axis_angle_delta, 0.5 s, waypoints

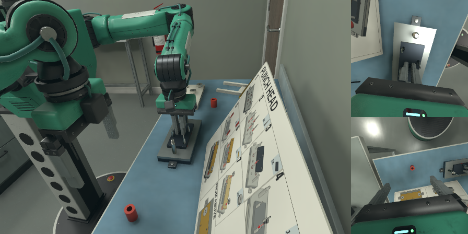R 467 -351 213, 0 0 -100, 0 100 0, 110. L 528 -55 47, 0 1 -100, -100 4 0, 9. Base. Camera 708 -582 454, -29 79 -54, 96 26 -13

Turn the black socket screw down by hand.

right position: 0.0 0.0 0.0
left position: 0.0 0.1 0.0; rotation: 0.01 0.00 -1.00 69.0; gripper: 0.0
base: 0.0 0.0 0.0
